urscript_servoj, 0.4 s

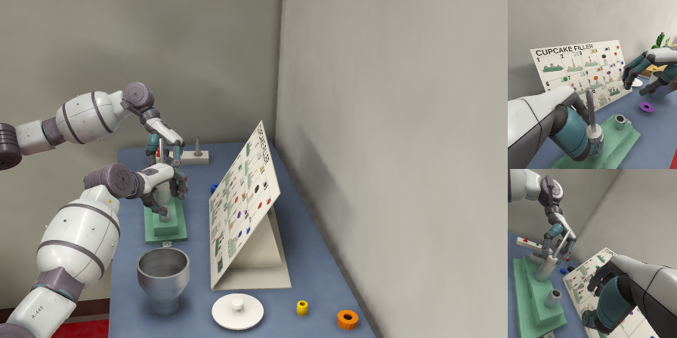R joints 50 27 -52 112 17 -53 32, 691 87 158, 38 26 -89, 73 51 46, 40, tips 22 28 153, 33 88 154, 9 88 155. L joints 42 36 -10 88 76 -83 -9, 706 293 137, -24 -41 -88, -86 51 0, 15, tips 21 -33 153, 23 -82 154, 9 -55 79. Torso joints 540. Base. Camera 491 -1195 914, 28 84 -45, 95 -31 3
servoj([0.8754, 0.4725, -0.9123, 1.9583, 0.3026, -0.9205, 0.5546]) # right
rq_move(169) # right
set_thumb([0.022, 0.028, 0.153]) # right
set_index([0.033, 0.088, 0.154]) # right
set_middle([0.009, 0.088, 0.155]) # right
servoj([0.7378, 0.6311, -0.1742, 1.5319, 1.3225, -1.4453, -0.1574]) # left
rq_move(223) # left
set_thumb([0.021, -0.033, 0.153]) # left
set_index([0.023, -0.082, 0.154]) # left
set_middle([0.009, -0.055, 0.079]) # left
set_torso([0.540])
set_base([0.000, 0.000, 0.0000])

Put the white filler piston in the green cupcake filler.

rq_move(168) # right
set_thumb([0.022, 0.027, 0.153]) # right
set_middle([0.009, 0.089, 0.154]) # right
servoj([0.7379, 0.6303, -0.1751, 1.5315, 1.3212, -1.4446, -0.1573]) # left
rq_move(212) # left
set_thumb([0.021, -0.028, 0.153]) # left
set_index([0.022, -0.086, 0.155]) # left
set_base([0.000, 0.000, -0.0001])
